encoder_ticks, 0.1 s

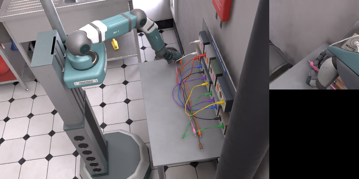R joints -34 93 70 -22 25, 548 365 7, -7 26 -96, 97 25 0, 8, tips 18 30 107, 18 62 106, 6 43 74. Torso joints 900. Camera 326 -975 1359, -4 64 -76, 99 -9 -13
1660,3103,2842,1797,2328,8,18,30,107,18,62,106,6,43,74,900

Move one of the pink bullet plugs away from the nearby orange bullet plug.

1660,3126,2815,1805,2327,7,18,32,107,18,62,108,6,44,74,900
